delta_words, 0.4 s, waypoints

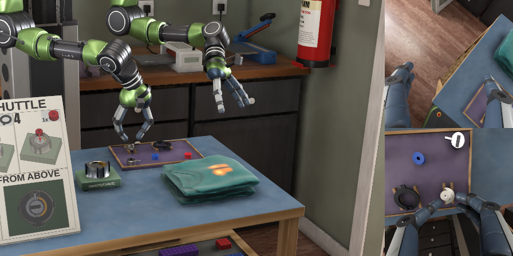R -154 581 1645, -9 100 -4, -93 -10 -35, 27, tips 0 -22 145, 12 21 147, -12 21 147. L 138 514 1748, 41 84 -35, -52 -10 -85, 126, tips 0 75 145, 12 -74 147, -12 -74 147. Base. Camera 1497, 1 32 95, 100 -3 0

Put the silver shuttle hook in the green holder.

R right 2 down 23 tipaway 0 open 1t500500500i500501500m500501500 L right 0
